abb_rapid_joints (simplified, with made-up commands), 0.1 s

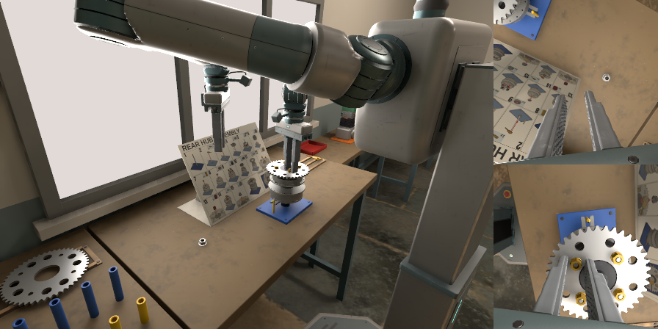R joints 87 2 -102 122 -98 82 -144, 355 76 188, -1 -2 -100, 100 -9 0, 24. L joints 120 62 -123 133 96 -76 -69, 440 315 297, 0 0 -100, -70 72 0, 27. Torso joints 868. Base. Camera -228 752 579, 71 -58 -40, -63 -78 1
T_ROB_R: MoveAbsJ [87.0,1.6,-102.2,122.1,-98.4,82.1,-143.6], v10, fine, tool0;
T_ROB_R: g_MoveTo 24.0;
T_ROB_L: MoveAbsJ [120.5,61.6,-122.9,133.4,96.2,-76.2,-68.8], v10, fine, tool0;
T_ROB_L: g_MoveTo 26.7;
Set_torso [867.7];
Set_base [0.0,0.0,0.0];

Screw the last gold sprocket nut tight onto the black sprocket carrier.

T_ROB_R: MoveAbsJ [86.7,2.3,-102.1,122.7,-99.2,81.5,-143.6], v30, fine, tool0;
T_ROB_L: MoveAbsJ [120.5,61.7,-123.0,133.3,96.2,-76.3,-68.8], v10, fine, tool0;
